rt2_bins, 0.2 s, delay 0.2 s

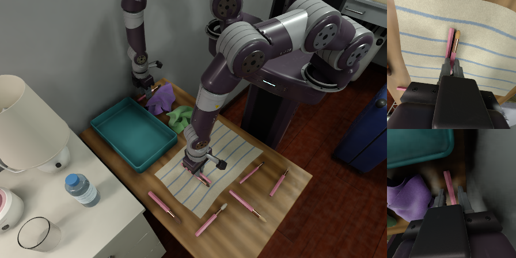R 289 -439 16, 0 -6 -100, 0 -100 6, 31. L 424 16 24, -1 0 -100, -100 0 1, 10. Base. Camera 706 275 790, -43 -42 -80, -68 73 -2

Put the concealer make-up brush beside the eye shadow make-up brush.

0 128 128 127 128 128 128 175 128 128 128 128 128 128 187 128 128 128
